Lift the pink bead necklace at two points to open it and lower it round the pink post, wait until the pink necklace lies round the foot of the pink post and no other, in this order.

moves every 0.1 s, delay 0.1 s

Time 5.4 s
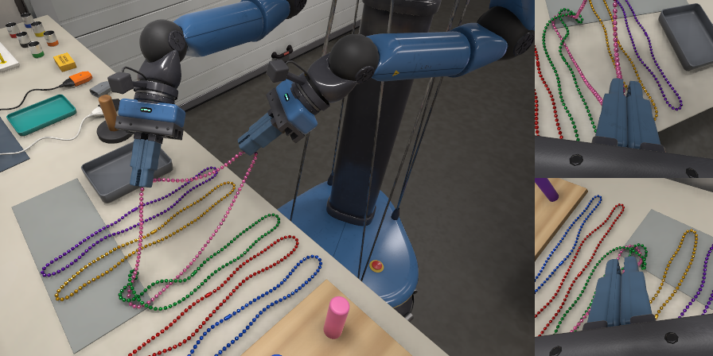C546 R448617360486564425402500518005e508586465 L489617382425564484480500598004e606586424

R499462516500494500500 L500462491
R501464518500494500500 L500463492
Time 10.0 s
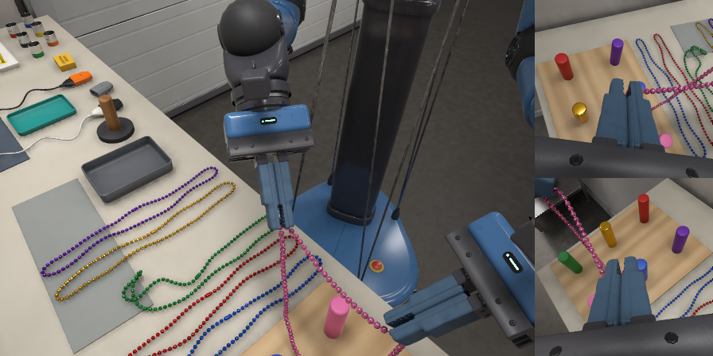C546 R504597320515563423402500481005e506583441 L529597290423562485480500598004e595571376

R507532511501500500500 L511532507500499499500
R509530513 L513530510
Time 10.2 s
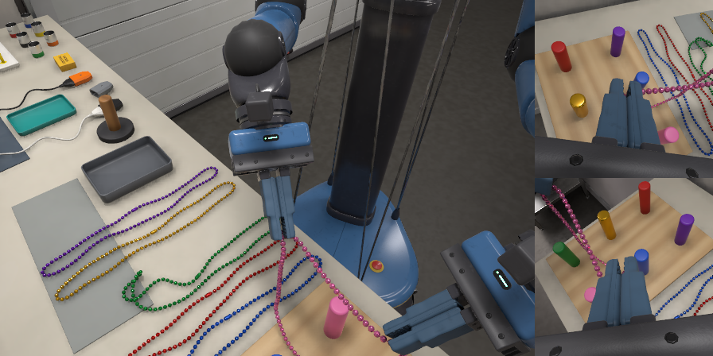C546 R505604323515563424402500481005e507584445 L532604292424563484480500598004e597573378

R512528516 L515527512500500499500
R515525518501500501500 L517525514
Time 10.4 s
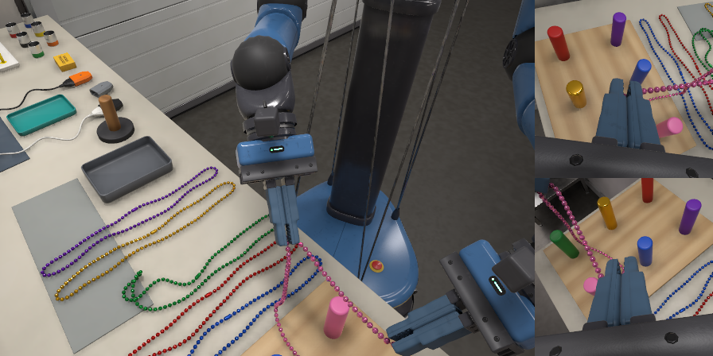C546 R507609325515563424402500481005e507584447 L534609293424563484480500598004e597574380

R517523518 L518523516500500499500
R518522518501500500500 L519522517500500499500
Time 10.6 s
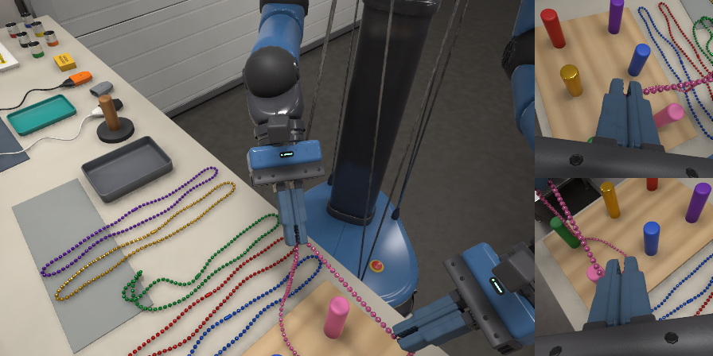C546 R511616330514564425402500481005e509585454 L539616298425564484480500598004e600577385

R518523517 L517523517500500499500
R517525514501500500500 L515525517501500499500
